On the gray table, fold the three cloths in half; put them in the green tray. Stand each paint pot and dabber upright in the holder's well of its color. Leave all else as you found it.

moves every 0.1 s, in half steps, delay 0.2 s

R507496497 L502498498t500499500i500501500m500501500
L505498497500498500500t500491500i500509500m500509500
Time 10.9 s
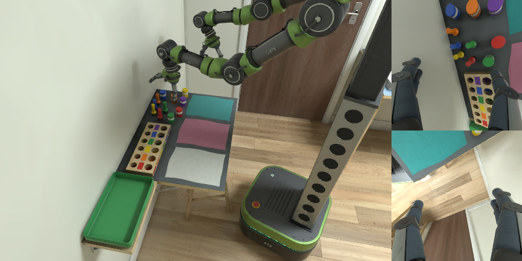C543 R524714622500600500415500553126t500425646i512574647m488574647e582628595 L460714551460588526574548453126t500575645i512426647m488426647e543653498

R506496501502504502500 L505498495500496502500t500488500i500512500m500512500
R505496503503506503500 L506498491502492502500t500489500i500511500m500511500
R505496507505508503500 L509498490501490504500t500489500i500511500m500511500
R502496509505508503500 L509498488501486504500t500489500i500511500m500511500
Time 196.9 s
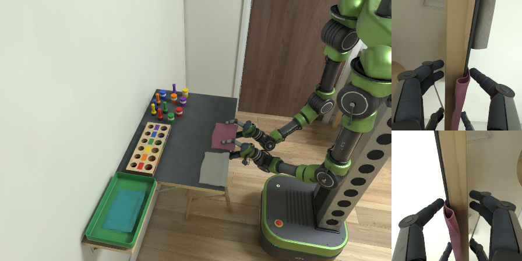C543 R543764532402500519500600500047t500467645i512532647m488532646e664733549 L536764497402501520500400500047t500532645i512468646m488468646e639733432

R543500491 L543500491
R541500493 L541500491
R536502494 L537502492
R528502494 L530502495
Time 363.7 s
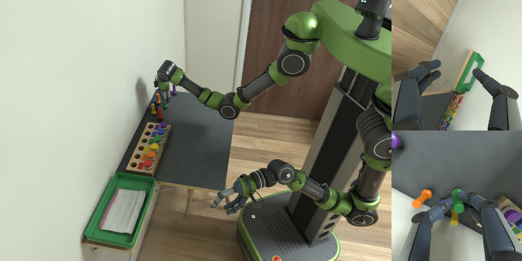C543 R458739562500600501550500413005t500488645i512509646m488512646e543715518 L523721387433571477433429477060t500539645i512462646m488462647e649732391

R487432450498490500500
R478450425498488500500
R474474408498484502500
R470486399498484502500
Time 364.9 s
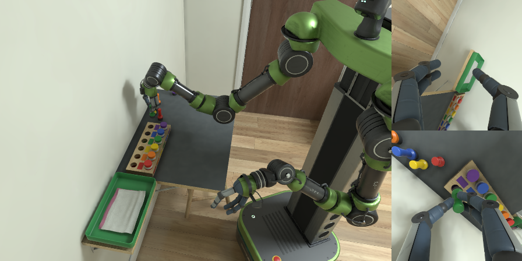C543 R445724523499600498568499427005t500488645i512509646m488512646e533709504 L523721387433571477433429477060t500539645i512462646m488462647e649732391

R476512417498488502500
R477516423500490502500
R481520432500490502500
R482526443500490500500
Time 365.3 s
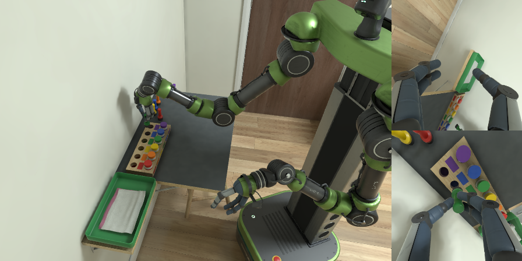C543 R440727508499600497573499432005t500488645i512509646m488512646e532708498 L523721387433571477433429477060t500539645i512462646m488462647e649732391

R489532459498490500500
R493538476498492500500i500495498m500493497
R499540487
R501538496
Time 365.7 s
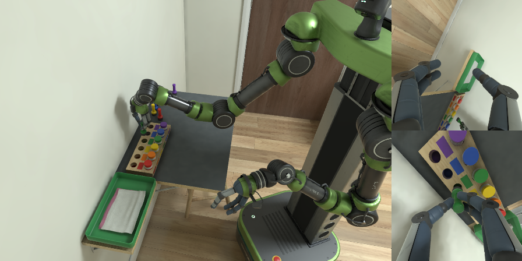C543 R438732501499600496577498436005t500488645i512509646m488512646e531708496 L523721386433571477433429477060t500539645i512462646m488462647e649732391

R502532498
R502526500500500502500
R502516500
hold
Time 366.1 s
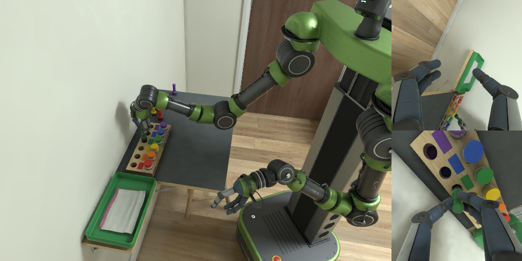C543 R437738500499600496578498437005t500488645i512509646m488511646e533710495 L523721387433571477433429477060t500539645i512462646m488462647e649732391

hold
hold
R502498498
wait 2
R502498500
R502500502
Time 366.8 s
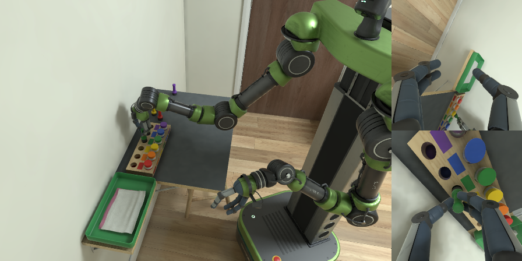C543 R437739500499600496578498437005t500488645i512509646m488511646e534710496 L523721387433571477433429477060t500539645i512462646m488462647e649732391

R502502502
hold
R502504500
R502504500
R502504498
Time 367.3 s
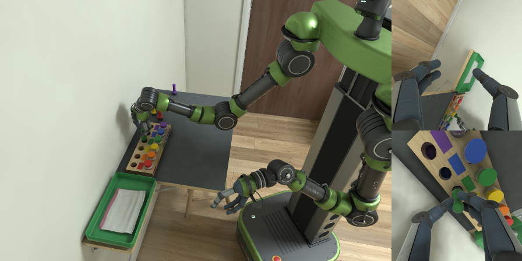C543 R437739500499600496578498437005t500488645i512509646m488511646e534710496 L523721387433571477433429477060t500539645i512462646m488462647e649732391

R502506498
R502506498
R502508500
R502510500
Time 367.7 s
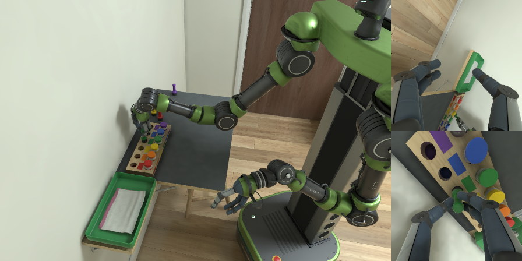C543 R437741500499600496578498437005t500488645i512509646m488511646e534711496 L523721387433571477433429477060t500539645i512462646m488462647e649732391

R502512500
R502512498
R502510498
R502510498
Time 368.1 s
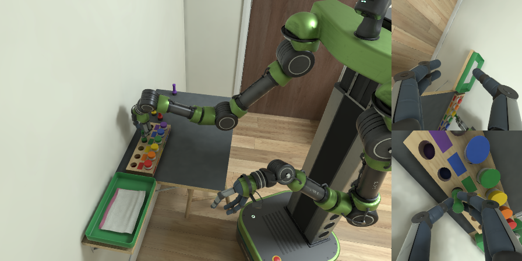C543 R437742500499600496578498437005t500488645i512509646m488511646e535711496 L523721387433571477433429477060t500539645i512462646m488462647e649732391

R502508500
hold
R502502500
hold
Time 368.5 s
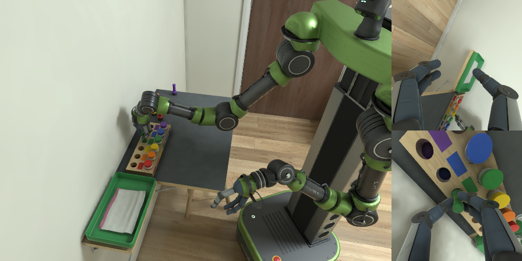C543 R437744500499600496578498437005t500488645i512509646m488511646e535711496 L523721387433571477433429477060t500539645i512462646m488462647e649732391

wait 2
Rt500505498i500497499m500495498
Rt500502500i500499500m500498500
Rt500499500i500501500m500501500
Rt500498500i500502500m500502500
Rt500497500i500503500m500503500
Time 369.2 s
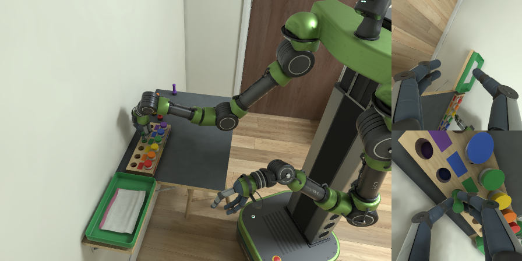C543 R437745500499600496578498437006t500487645i512510647m488512647e535711496 L523721387433571477433429477060t500539645i512462646m488462647e649732391

Rt500496500i500504500m500504500
Rt500491500i500512500m500510500
Ri500510500m500507500
hold
hold
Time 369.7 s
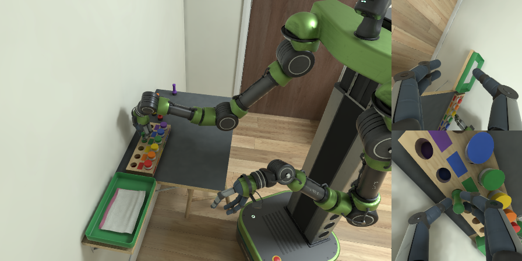C543 R437745500499600496578498437023t500479645i512519647m488520647e535711496 L523721387433571477433429477060t500539645i512462646m488462647e649732391

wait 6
R502496500
R502494500
R502490500
R502484498
R502478498
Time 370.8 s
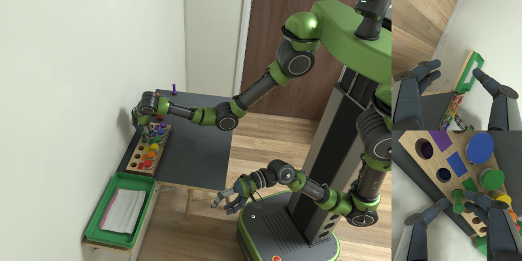C543 R437745500499600496578498437028t500477645i512522647m488522647e535711496 L523721387433571477433429477060t500539645i512462646m488462647e649732391

R502472498
R502468500
R502466500
R502466500
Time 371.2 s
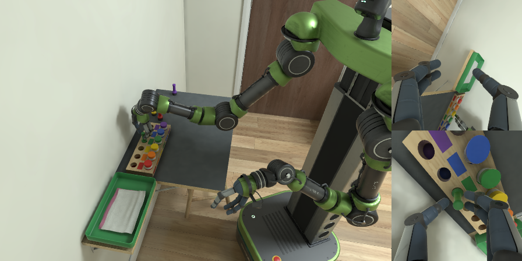C543 R437742500499600496578499437028t500477645i512522647m488522647e535711496 L523721387433571477433429477060t500539645i512462646m488462647e649732391

R502474498
hold
hold
hold
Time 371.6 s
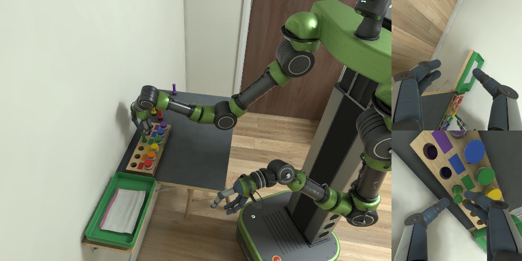C543 R437737500499600496578499437028t500477645i512522647m488522647e533710496 L523721387433571477433429477060t500539645i512462646m488462647e649732391

R502498500
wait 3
R502498500
hold
hold
R505494507500504500500
R507490516500508500500
R512486529500516500500
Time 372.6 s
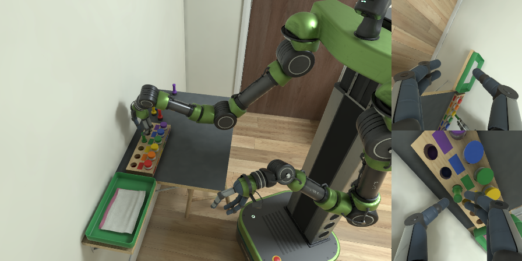C543 R437736500499600496578498437028t500477645i512522647m488522647e533710496 L523721387433571477433429477060t500539645i512462646m488462647e649732391

R515484542502522500500
R519486553502530498500
R521490560502536498500
R523494569502540498500
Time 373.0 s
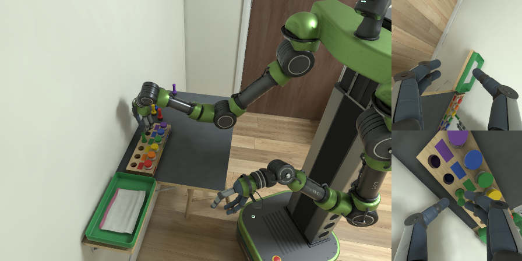C543 R439734507498600497570499429028t500477645i512522647m488522647e533710497 L523721387433571477433429477060t500539645i512462646m488462647e649732391

R526496574502542498500
R527498580502542498500
R528498582500542498500
R528498584502542498500
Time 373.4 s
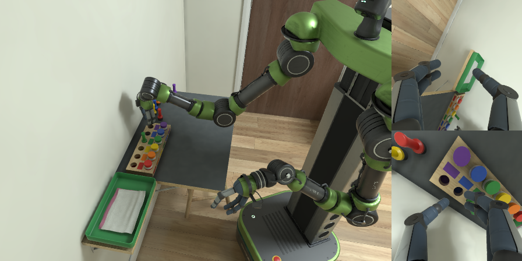C543 R443734518499600498552499414028t500477645i512522647m488522647e533710501 L523721387433571477433429477060t500539645i512462646m488462647e649732391

R528498582502542498500
R527498578502542498500
R527498572502540498500
R526502567502538498500
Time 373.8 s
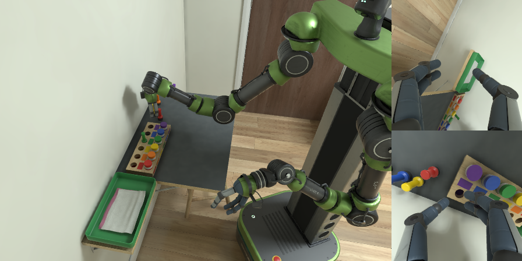C543 R447734530499600499533499406028t500477645i512522647m488522647e533710505 L523721387433571477433429477060t500539645i512462646m488462647e649732391

R523506563502534498500
R520512556502530498500
R516514545500524500500
R513514534500520500500
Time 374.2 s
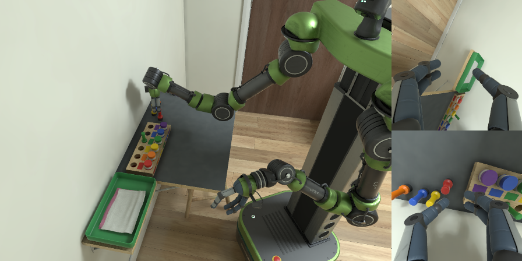C543 R451735543500600500510500401028t500477645i512522647m488522647e533709510 L523721387433571477433429477060t500539645i512462646m488462647e649732391

R511512525500514500500
hold
R505502507502504500500
hold
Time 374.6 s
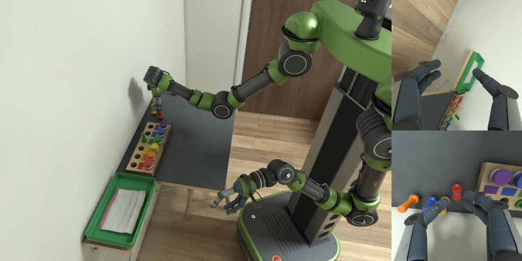C543 R452738547500600500501500400028t500477645i512522647m488522647e533708512 L523721387433571477433429477060t500539645i512462646m488462647e649732391

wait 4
R503496497
hold
hold
hold
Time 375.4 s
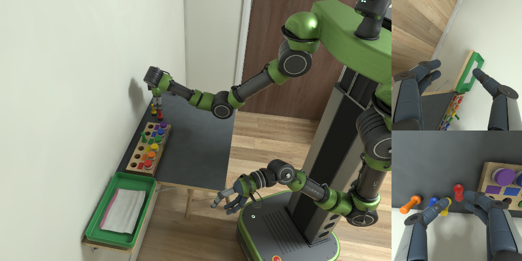C543 R453738548500600500500500400028t500477645i512522647m488522647e533709512 L523721387433571477433429477060t500539645i512462646m488462647e649732391

R502502498
R502506498
R503512497
R503516497
R503520497
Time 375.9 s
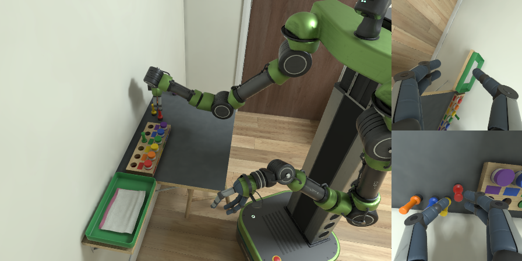C543 R453738548500600500500500400028t500477645i512522647m488522647e534709512 L523721387433571477433429477060t500539645i512462646m488462647e649732391

R502522498
R502522498
R502522498
R502520498
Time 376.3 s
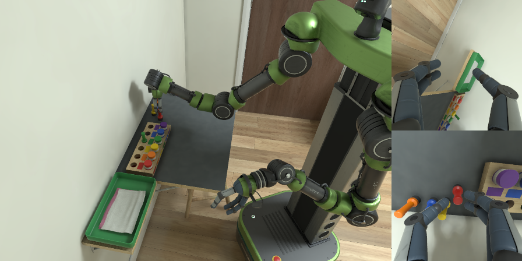C543 R453742547500600500500500400028t500477645i512522647m488522647e534710512 L523721387433571477433429477060t500539645i512462646m488462647e649732391

R502518498
R502514498
R502508500
R502504500
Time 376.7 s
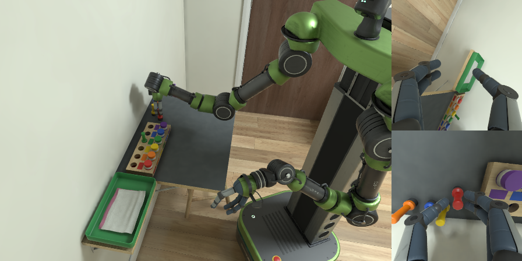C543 R453745547500600500500500400028t500477645i512522647m488522647e535710512 L523721387433571477433429477060t500539645i512462646m488462647e649732391

hold
hold
hold
Rt500504500i500495500m500496500
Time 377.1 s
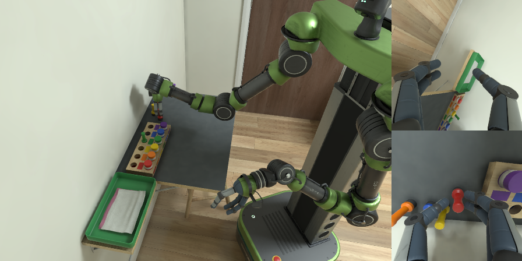C543 R453747547500600500500500400028t500477645i512522647m488522647e535710512 L523721387433571477433429477060t500539645i512462646m488462647e649732391

Rm500495500
Rt500504500i500494500m500495500
Rt500504500i500494500m500495500
Rt500504500i500494500m500495500
Rt500504500i500494500m500495500
